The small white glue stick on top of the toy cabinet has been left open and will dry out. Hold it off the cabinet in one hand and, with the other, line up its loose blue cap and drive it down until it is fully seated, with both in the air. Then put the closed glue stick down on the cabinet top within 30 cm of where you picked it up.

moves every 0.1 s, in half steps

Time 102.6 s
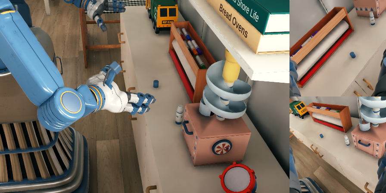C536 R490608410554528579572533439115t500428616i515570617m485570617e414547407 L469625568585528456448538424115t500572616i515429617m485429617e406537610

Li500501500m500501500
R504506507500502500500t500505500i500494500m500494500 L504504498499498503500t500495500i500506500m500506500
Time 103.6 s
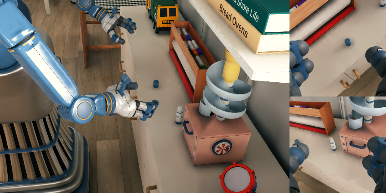C536 R501635433576527559555522420070t500452616i515545617m485545617e419553406 L485643561579554473456521413068t500547616i515456617m485456617e422542601

R529574568492522493500t500512500i500488500m500488500 L548552479499480530500t500488500i500512500m500512500
R529574568492522493500t500501500i500499500m500499500 L546552480501480529500t500498500i500501500m500501500
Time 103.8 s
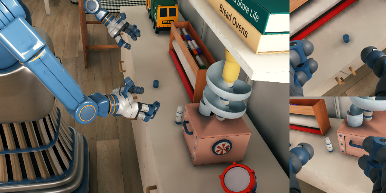C536 R505643441581527552549518415058t500459616i515539618m485539618e422559405 L491649559575563478460516410056t500540616i515462617m485462617e427544596

R531574567492522493500t500508498i500493499m500493499 L546552480501482529500t500492498i500507499m500507499
R531576567492524493500t500503500i500497500m500497500 L548552479499482530500t500497500i500503500m500503500
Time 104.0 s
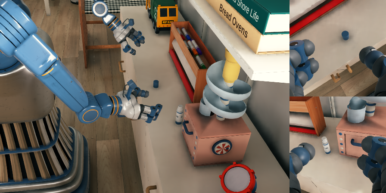C536 R508651449586526544542515410056t500460616i515538617m485538617e427568404 L496655556568571483465512407054t500539616i515463617m485463617e432546589

R532574569492524493500t500505499i500496499m500496499 L548550479498480528500t500495499i500504499m500504499
R532574567492522493500t500514496i500488497m500488497 L546550480500480527500t500486496i500512497m500512497
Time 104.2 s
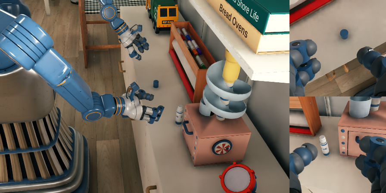C536 R512660457590524536534511407051t500463616i515536617m485536617e434578407 L501661554562578487471507404049t500536615i515465617m485465617e437549582

R532576565492522493500t500502500i500498500m500498500 L547552482501480529500t500498500i500502500m500502500
R531576567492524493500t500509498i500492499m500492499 L548552481499480530500t500490497i500508498m500508498
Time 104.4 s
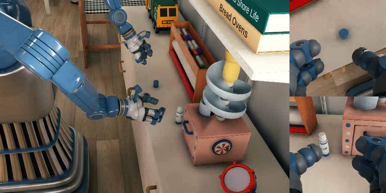C536 R514666462593523530529508405040t500468614i515531616m485531616e441588412 L505666552555583491476505403038t500530614i515470616m485470616e442552572

R531574567492524493500t500495502i500503501m500503501 L548552479498482528500t500504502i500497501m500497501
R529570564492522493500i500503501m500503501 L544548481499484525500
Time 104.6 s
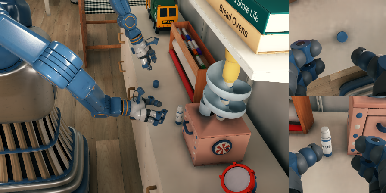C536 R519677472596521519518504402040t500468615i515531616m485531616e447599419 L512673549544589494484501401037t500530614i515470616m485470616e446557561

R527566560494520492500 L540542483500484522500
R523552547495516494500t500497501e516578559 L532532484501486520500i500498501m500498501
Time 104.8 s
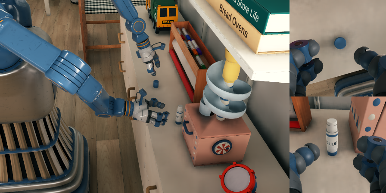C536 R522684478598519512512501401047t500465616i515533617m485533617e450610428 L517677547537593496490500401043t500533616i515468617m485468617e448564550

R516536532496512495500 L522524489500490513500
R509518518498508496500 L511512495501496506500
